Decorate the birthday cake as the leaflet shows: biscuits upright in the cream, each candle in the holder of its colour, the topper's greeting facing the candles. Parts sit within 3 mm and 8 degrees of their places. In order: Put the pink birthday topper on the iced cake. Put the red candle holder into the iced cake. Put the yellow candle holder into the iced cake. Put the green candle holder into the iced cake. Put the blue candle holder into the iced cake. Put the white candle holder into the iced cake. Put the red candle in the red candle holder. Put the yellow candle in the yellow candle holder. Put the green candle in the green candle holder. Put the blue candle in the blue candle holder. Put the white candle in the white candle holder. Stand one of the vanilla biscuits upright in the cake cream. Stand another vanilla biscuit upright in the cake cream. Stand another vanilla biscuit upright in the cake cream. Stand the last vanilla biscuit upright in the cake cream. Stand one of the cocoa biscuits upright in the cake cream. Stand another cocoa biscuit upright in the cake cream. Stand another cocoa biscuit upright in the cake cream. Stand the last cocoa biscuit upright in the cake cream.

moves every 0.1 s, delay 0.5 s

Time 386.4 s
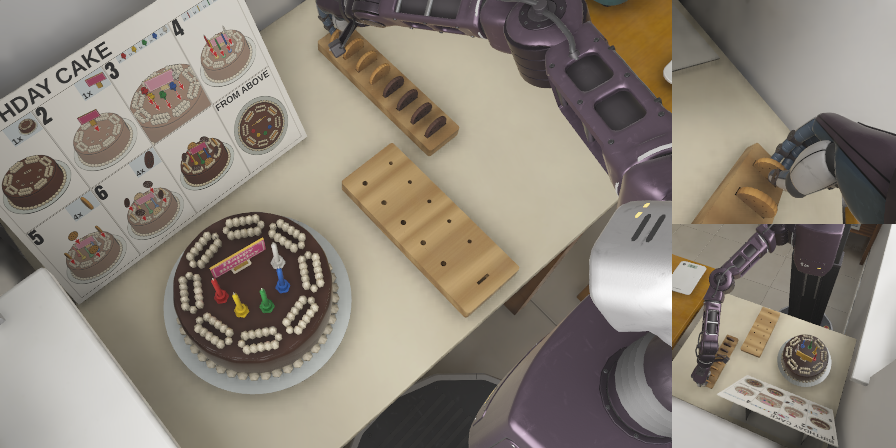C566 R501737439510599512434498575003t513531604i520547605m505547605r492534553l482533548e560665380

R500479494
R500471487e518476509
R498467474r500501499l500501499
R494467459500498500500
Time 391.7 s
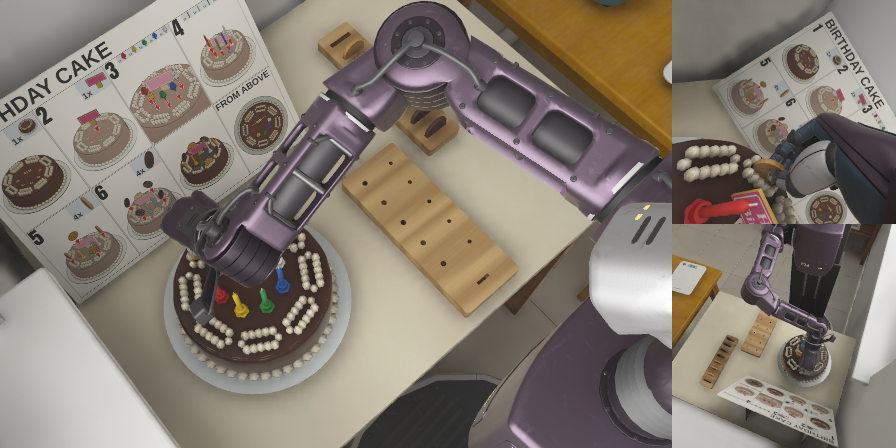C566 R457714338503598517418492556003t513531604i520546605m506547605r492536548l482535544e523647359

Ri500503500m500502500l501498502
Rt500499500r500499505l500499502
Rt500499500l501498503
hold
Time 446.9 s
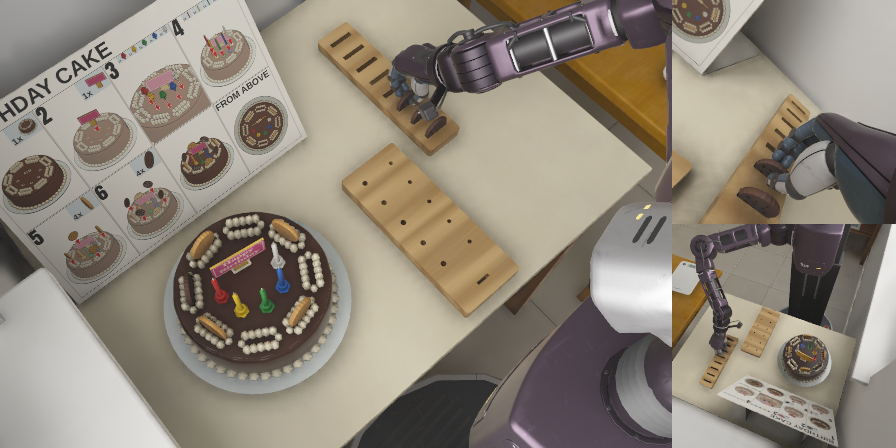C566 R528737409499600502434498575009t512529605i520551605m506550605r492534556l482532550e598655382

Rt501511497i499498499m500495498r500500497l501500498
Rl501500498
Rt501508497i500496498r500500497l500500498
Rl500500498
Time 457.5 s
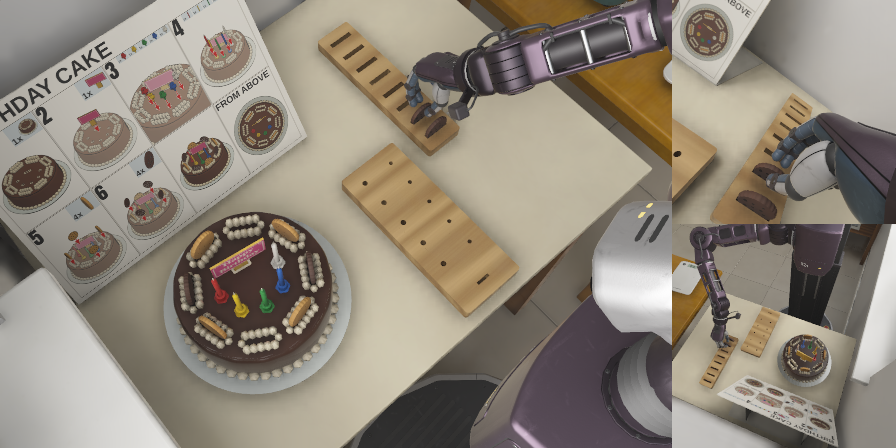C566 R533736403488599491434498575013t513526605i520552605m506553606r492534555l482533550e608654379

Rt500506500i500496501m500494500
hold
Rt500506500i500495500m499494500
Rt500506499i500493499m499494499
R499500499t500501499i500493499m500499499
Rt501506498i499497499m500497498
Rt501511496i499498498m500496497r500500498l501501498
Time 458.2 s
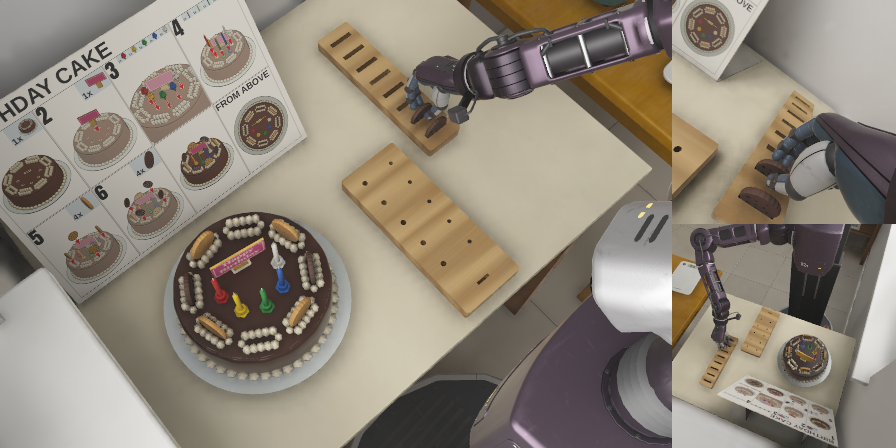C566 R533737403487599491434498575009t513529605i520551606m506550606r492534555l482533550e608655379

Rm500496499
Rt501510497i499497499r500500497
R500498499i499496499l500500498
R500493499
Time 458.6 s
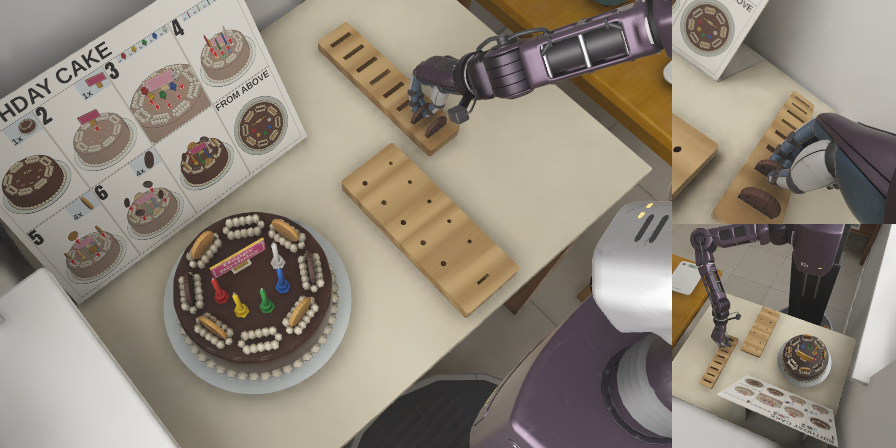C566 R533737403487599491434498575004t512530605i521546606m505547606r492534555l482533550e608655379

R500487499i499495498m499495497r500500498l500500498
R498482494
R495480488
R487479477500502500500r500501498l500501498e500492501
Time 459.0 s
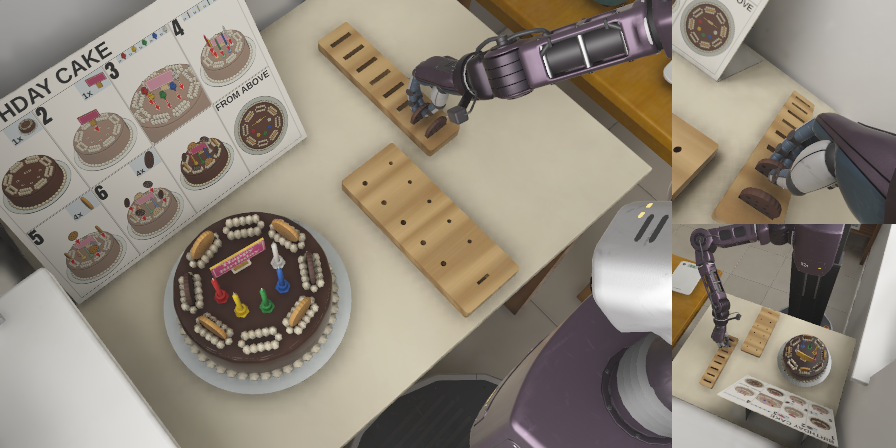C566 R533738403487599491434498575003t513532604i520548605m506547606r492534553l482534548e608655379

R479477467500505500500
R470477460500508500500
R465477458500510500500
R461478459500511500500m500496498r500501499
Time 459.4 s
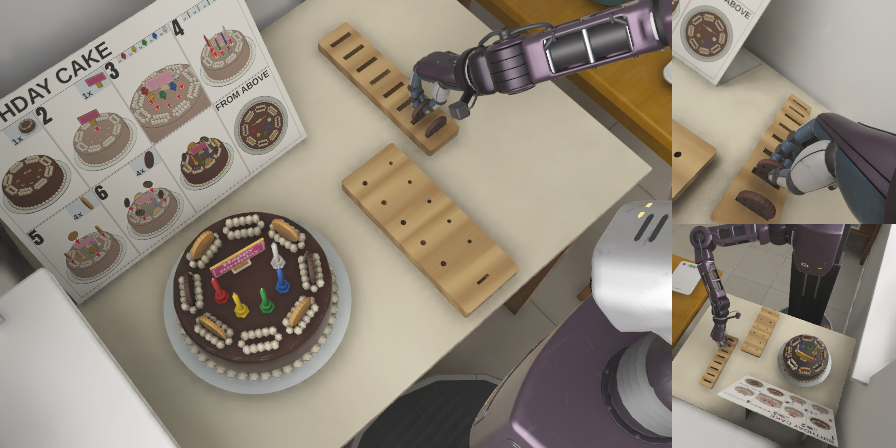C566 R533734403487599492434498576002t513532605i520547605m505547605r492534551l482534546e609653379

R459478460500512500500e448501512
R457479462500512500500e440499510
R455479463500513500500e432493507
R454481463499513500500e424483501
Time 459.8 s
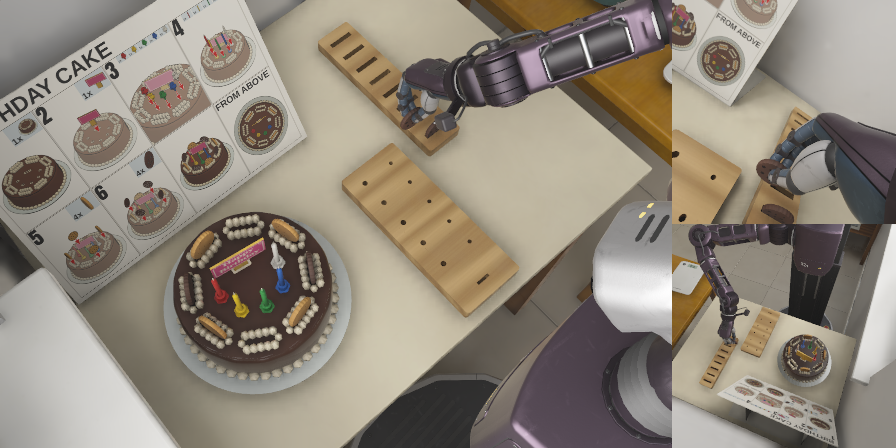C566 R527726392487599492439498579002t513532605i520547605m505547605r492535549l482535544e607651380

R453482464500513500500
R453482465500513500500e412452481
R453482466500512500500e417449471
R453484467500511500500e425453462
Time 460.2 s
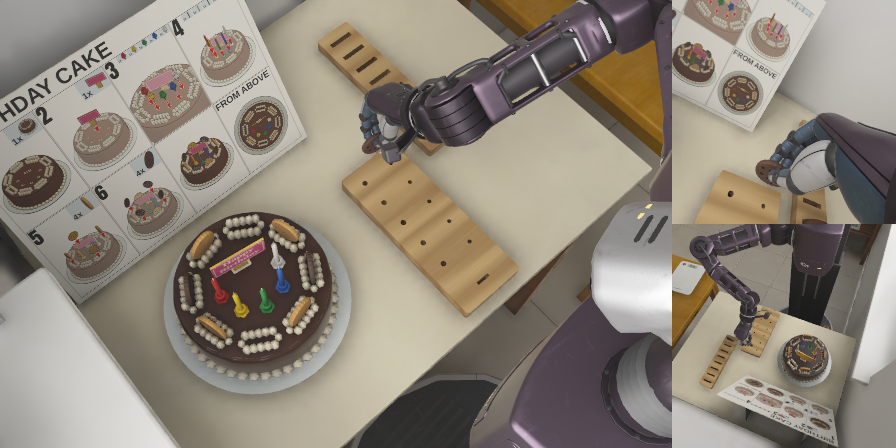C566 R512718378486599494451498587002t513532605i520547605m506547605r492536548l482535544e589652384

R453486466500510500500e433464456
R456491469500508500500e443473455
R460496472500505500500e454481458
R472503479e469493470
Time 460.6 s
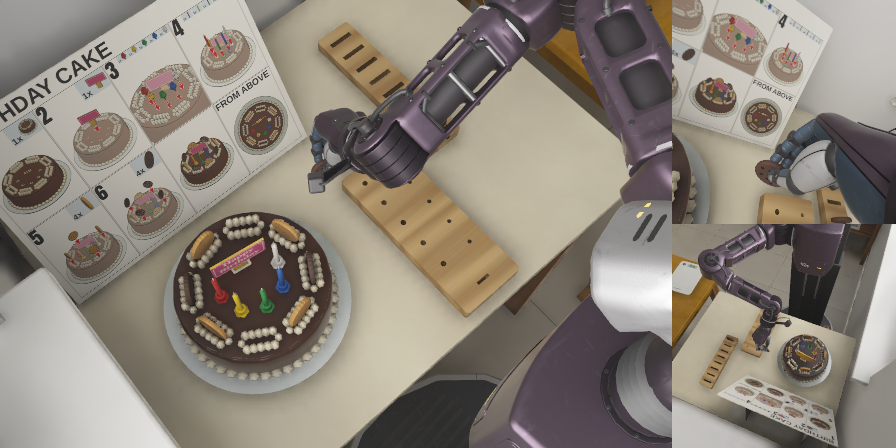C566 R495711364485599496466498594002t513532605i520547605m506547605r492536548l482535544e559642382

R483507487
R494509494
R498508498
hold
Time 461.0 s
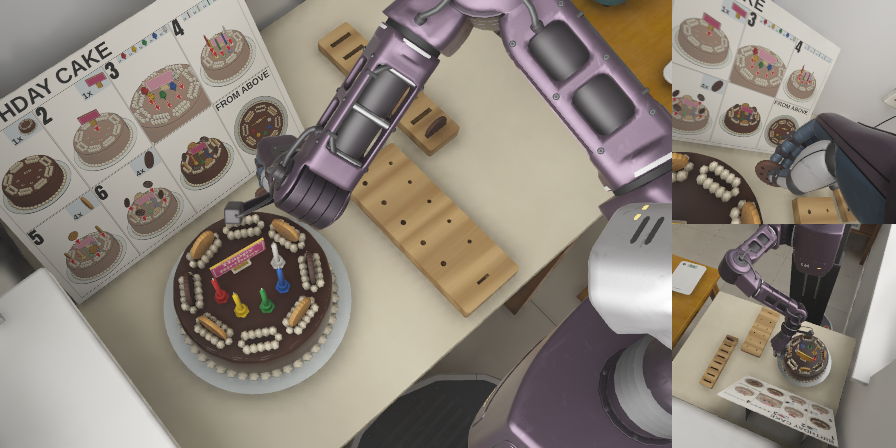C566 R478706353484599498479498598002t513532605i520547605m506547605r492536548l482535544e534627367

hold
hold
R501500498502503500500
R502501497504505501500
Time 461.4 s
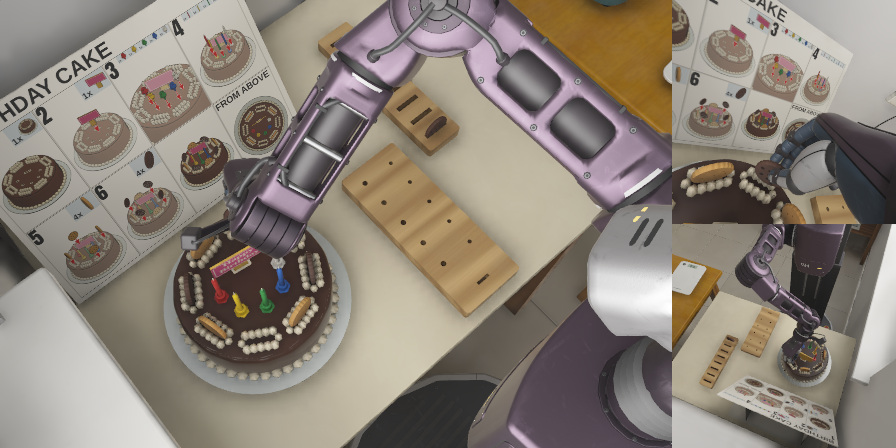C566 R470708347484599499481498598002t513532605i520547605m506547605r492536548l482535544e525627358

R501503496
R500505497502502500500
R500507499
R501508500
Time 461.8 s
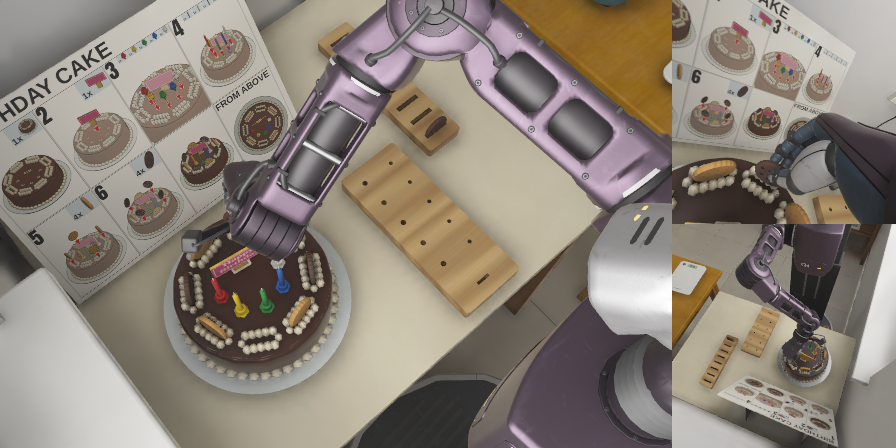C566 R470709347484599499481498598002t513532605i520547605m506547605r492536548l482535544e525628358

R501508499
R500507499
hold
hold
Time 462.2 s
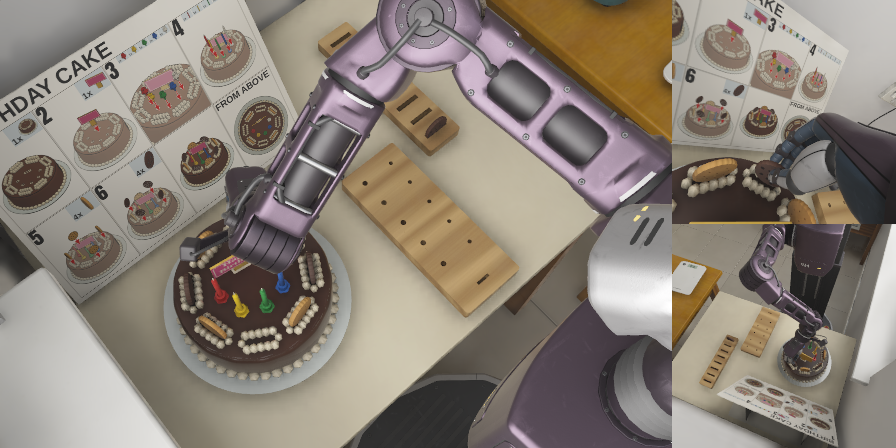C566 R470711346484599503486495599002t513532605i520547605m506547605r492536548l482535544e523629356

hold
Rt501507498i499497499m499497499
Rt500502500i500499500m500499500
Rt500499500i500501500m500501500
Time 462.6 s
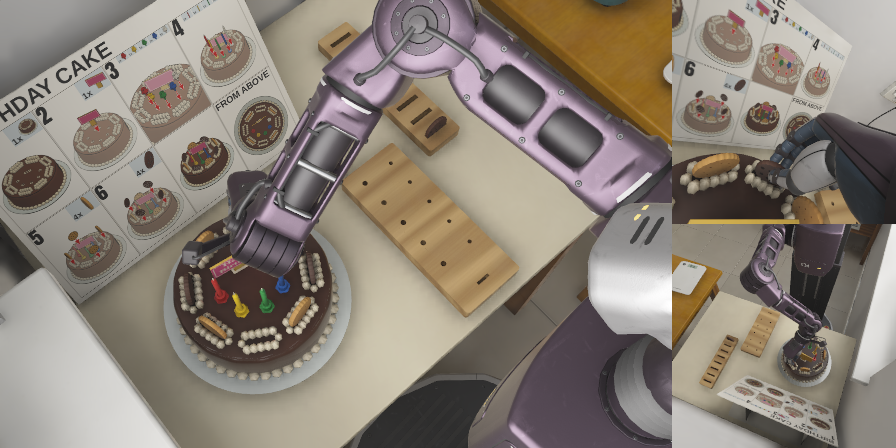C566 R470714347484599503486495599002t513532605i520547605m506547605r492536548l482535544e522631356

Rt500497500i500503500m500503500
Rt500495500i500505500m500505500
Rm500504500
Rr500500501l500500501
Rr500500503l501498503
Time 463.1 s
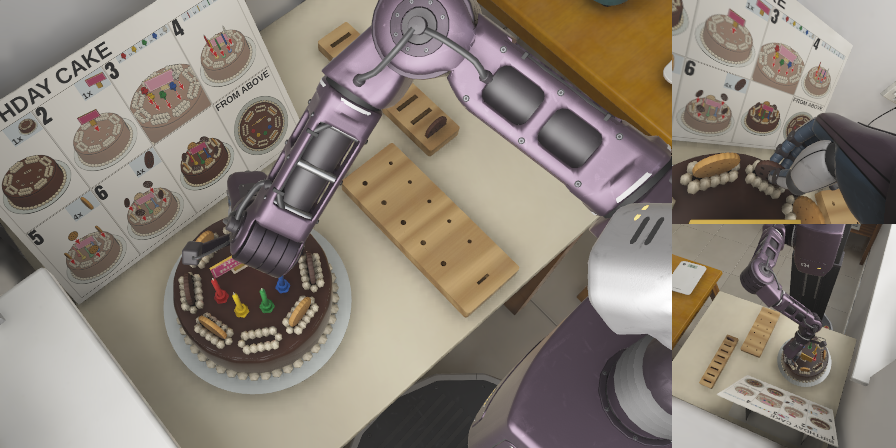C566 R470714347484599503486495599003t512531605i520547605m505547606r492536548l482535544e522632356

Rr500500503l500499504
Rr499500503
Rr500498503l500500503
Rr500498503
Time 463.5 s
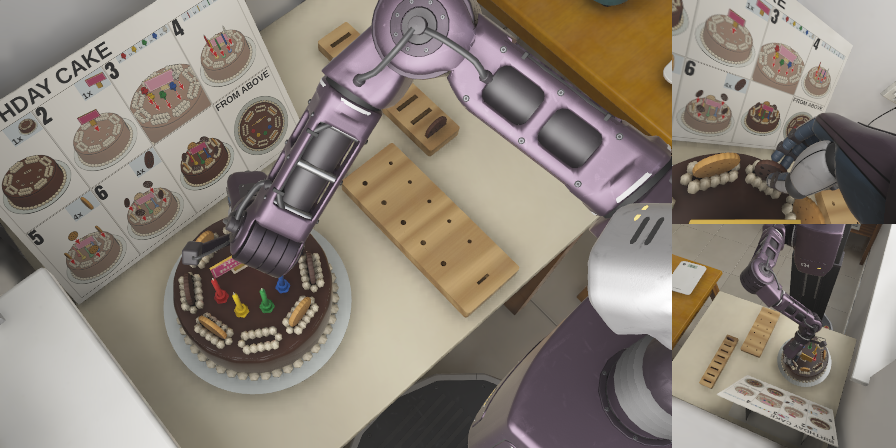C566 R470714347484599503486495599012t512527605i520552605m506552606r492536548l482535544e522632356

Rr500499503
Rl500500501
hold
hold
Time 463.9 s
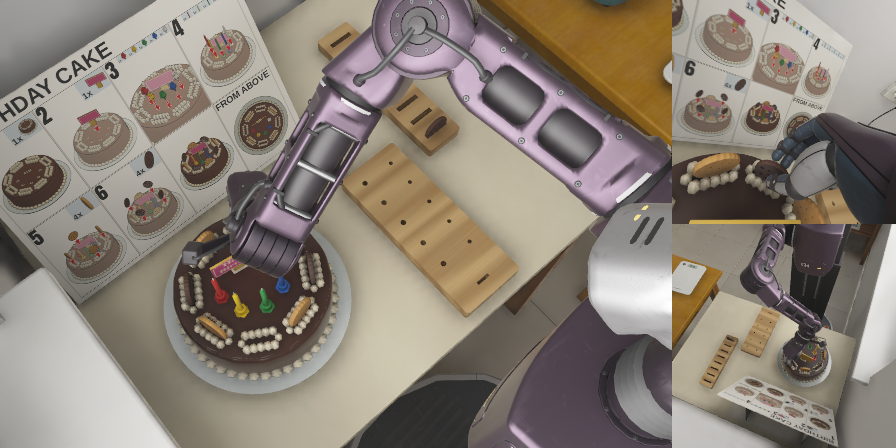C566 R470714347484599503486495599014t512526605i520552606m506553606r492536552l482533547e522632356

R500493499
R502487500
R508483504500499500500
R517485511500498500500e516482511
R530489521500495499500
R541495529500493498500
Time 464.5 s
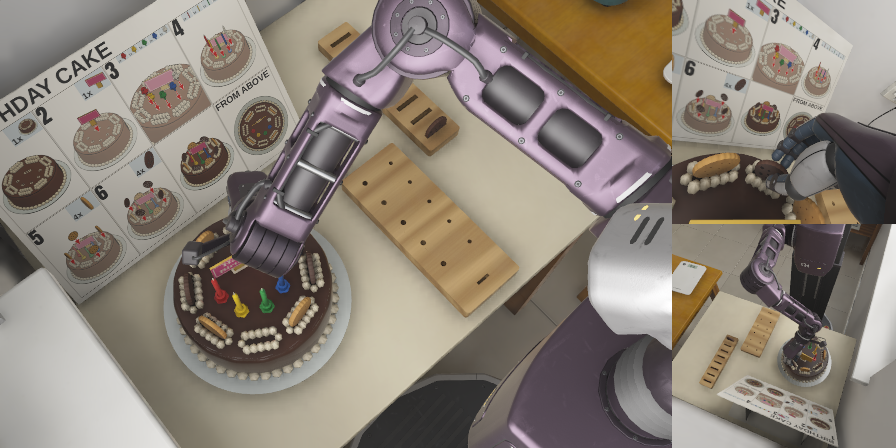C566 R470714347484599503486495599014t512526605i520552606m506553606r491534555l482533550e522631356

R548501535500490496500
R549506536500488496500e549492531
R550509535500486496500e556500532
R550510534501485496500e566512534
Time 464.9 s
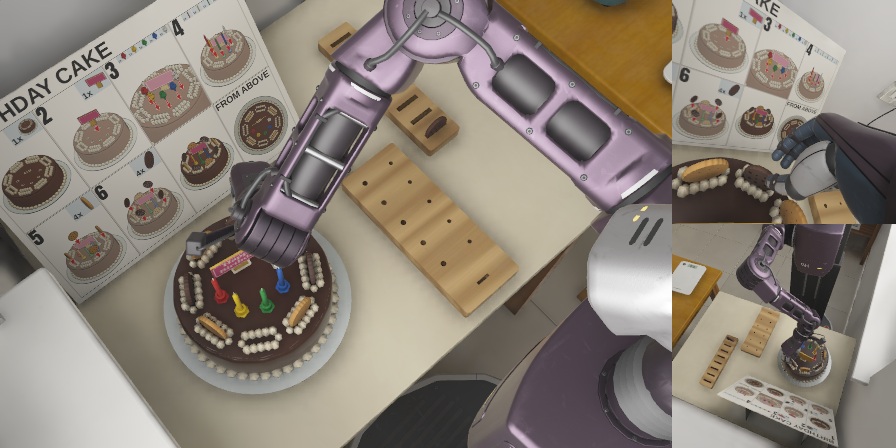C566 R473709348484599503485495599014t512526605i520552606m506553606r491534555l482533550e525627359

R550512534501485495500e577526534
R549513535501485495500e584532527
R549514535501485496500e588535517
R549514535502486496500e588533507
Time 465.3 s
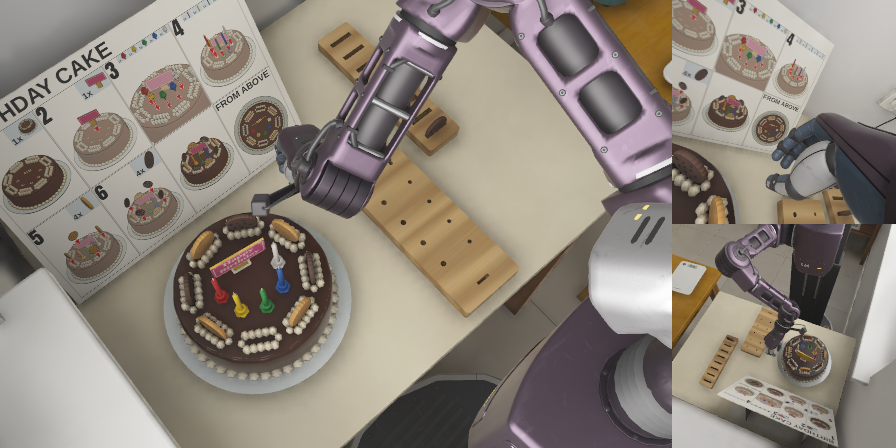C566 R491709362487599501471496596014t512526605i520552606m506553606r491534555l482533550e546623373

R549515534502487496500e584531497
R548516534502488497500
R545517532501490497500
R541516529501492498500
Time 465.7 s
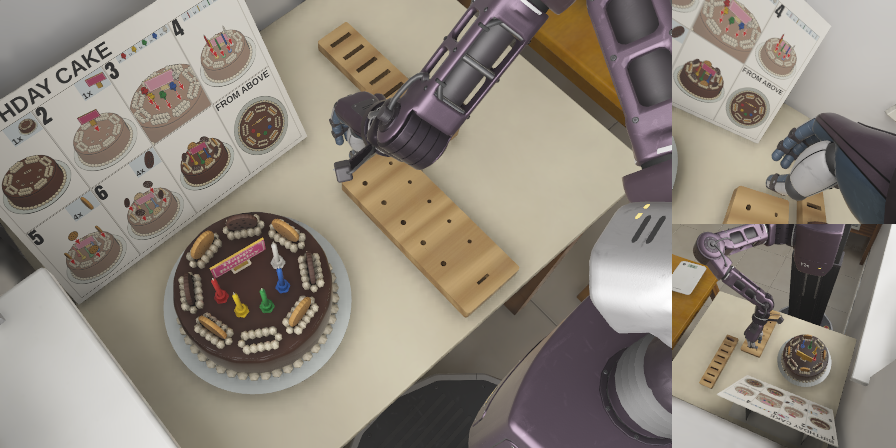C566 R507713374493600500455497589014t512526605i520552606m506553606r491534555l482533550e567630382

R530516521
R519515513
R508512506
R503509502
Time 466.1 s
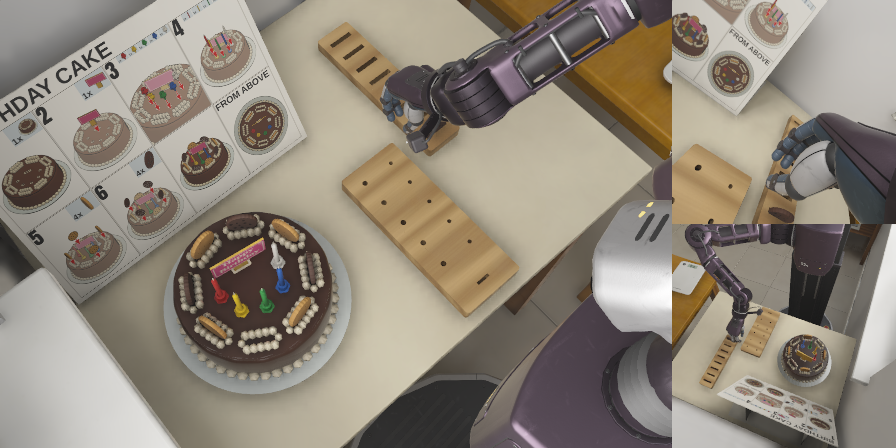C566 R525719387497600500440498580014t512526605i520552606m506553606r491534556l482533550e598641383

hold
hold
R499500499
hold
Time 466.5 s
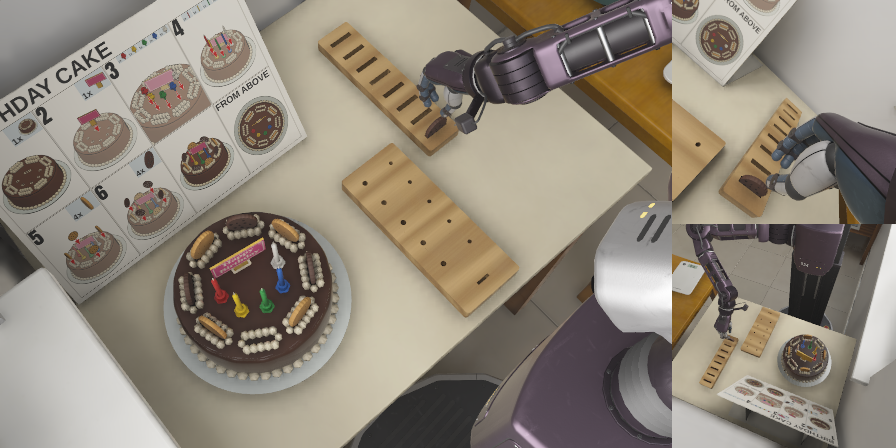C566 R538725397499600501434498575014t512526605i520552606m506553606r491534556l482533550e611645379

hold
hold
R500503499
R499507499
R499512499e497508501
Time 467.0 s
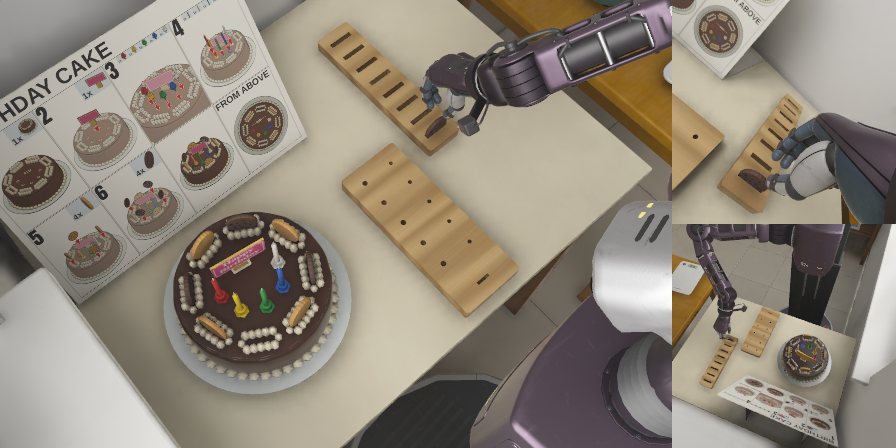C566 R538727397499600501434498575014t512526605i520552606m506553606r491534556l482533550e610645379

R499514499e496510501
R500516499e497513500
R499517499e498514500
R500515499
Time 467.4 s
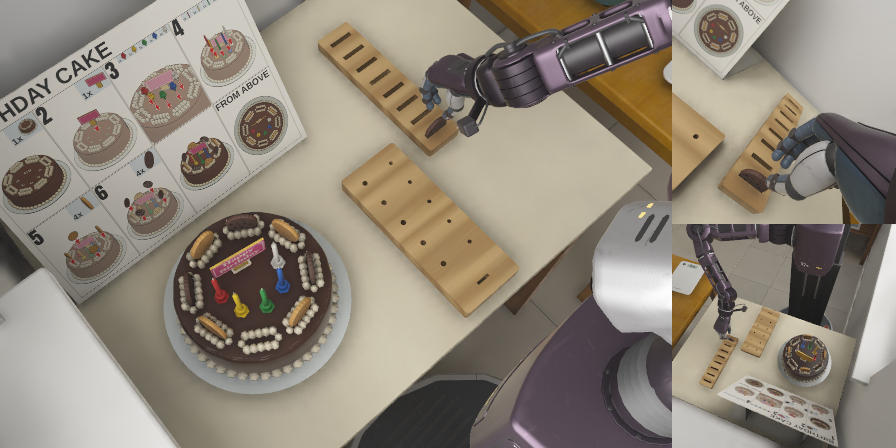C566 R538728397499600501434498576014t512526605i520552606m506553606r491534556l482533550e610646379

R500512499
R500505499501500500500
R500502499
hold
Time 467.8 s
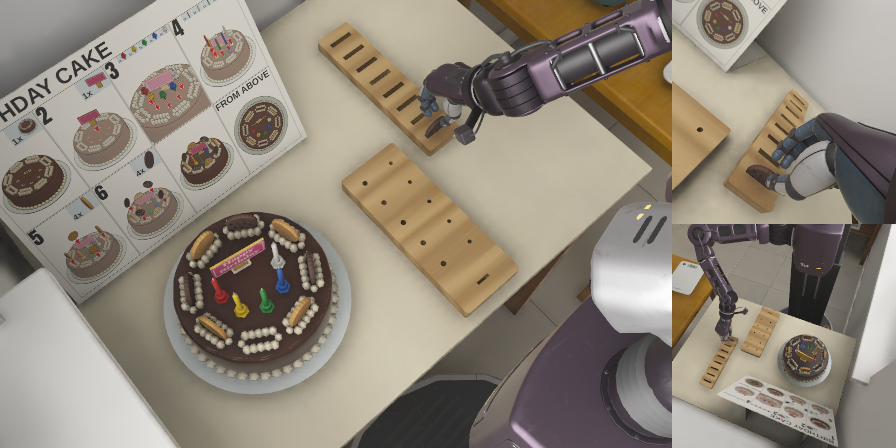C566 R538733397499600501434498576014t512526605i520552606m506553606r491534556l482533550e609649379

hold
Rt500507500i500494500m500494500
hold
Rt500508499i500493499m500494499
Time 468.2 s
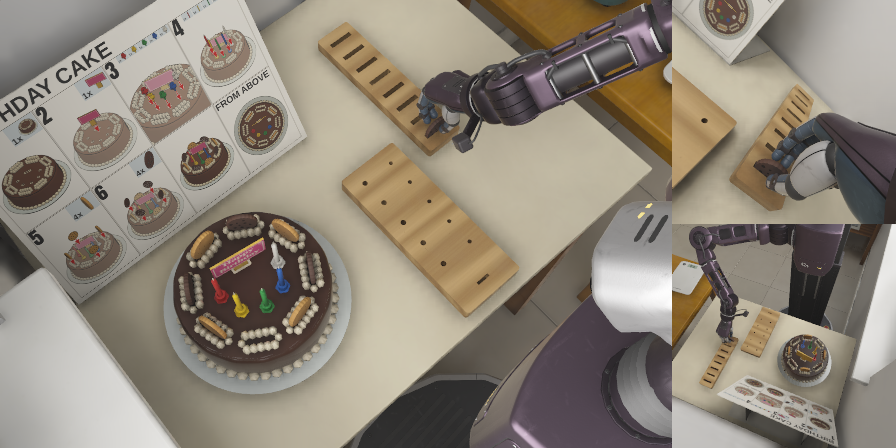C566 R538737397499600502434498575014t512526605i520552606m506553606r491534556l482533550e608652380

Rt500506499i500493499m500494499
Rt501506498i499497499m500497499
Rt501511496i498497498m499496497r500500498l501500498
hold
R499500499m499496498r500500497
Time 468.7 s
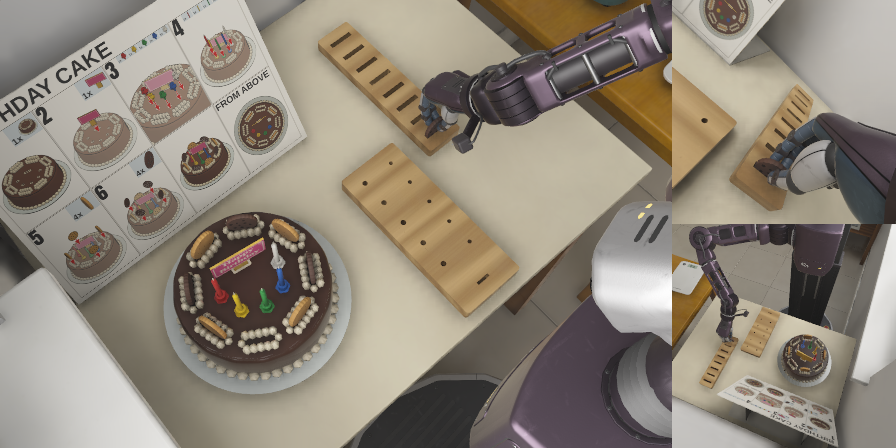C566 R538737397499600502434498575005t512531605i520548606m506548606r491534556l482533550e608652380

Rl500500498
R499499499
R500493499t501508498i499495499r500500498l500500498e507501497
R499485498e510499496
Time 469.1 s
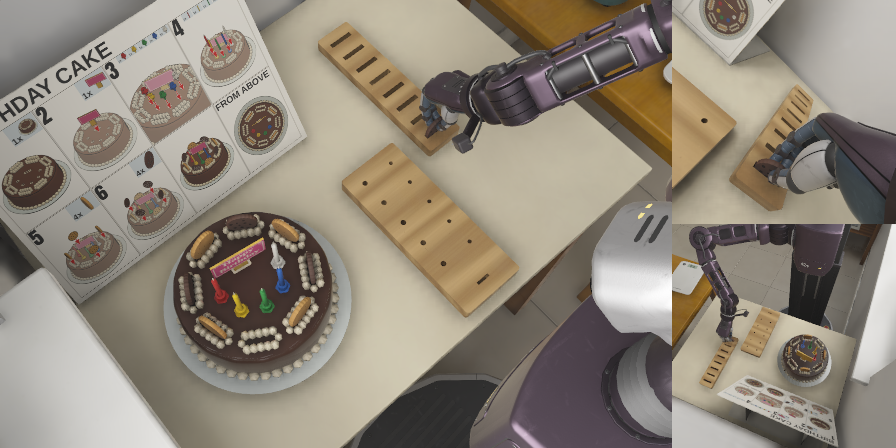C566 R538737397499600502434498575002t512532605i520547605m505547605r492534554l482533549e608652380

R497475494500498500500e513495495
R492468487500495500500t501509497r500501498l500501498
R485465475500486500500
R479466464500478500500
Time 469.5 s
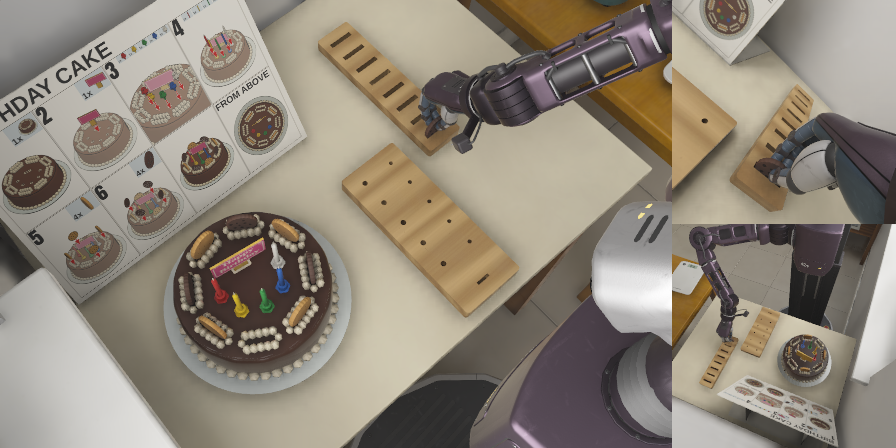C566 R538737397499600502434498575002t512532605i520548605m505547606r492534552l482533547e608652380

R476470458500471500500
R476474458500469500500r500501499
R478478460500468500500
R479481462499468500500
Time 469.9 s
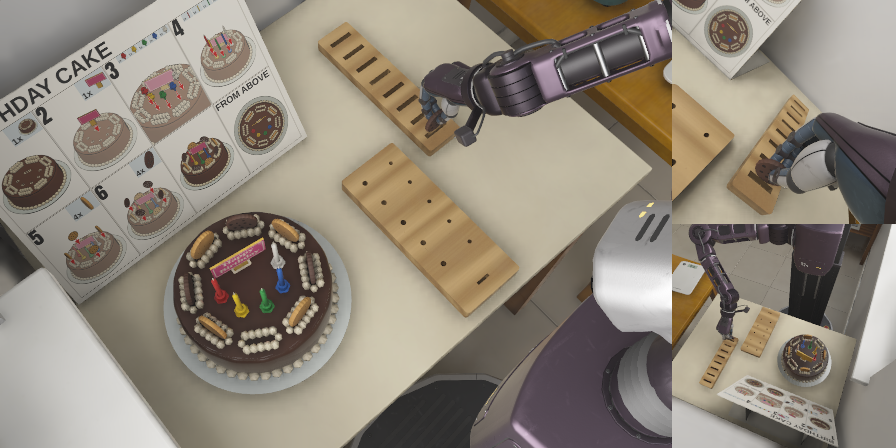C566 R537728394499600502431498573002t512532605i519547606m505547606r492534550l482534545e612651378

R480483464499468500500
R480484465499468500500
R480485466500468500500
R480485467500468500500e476492507
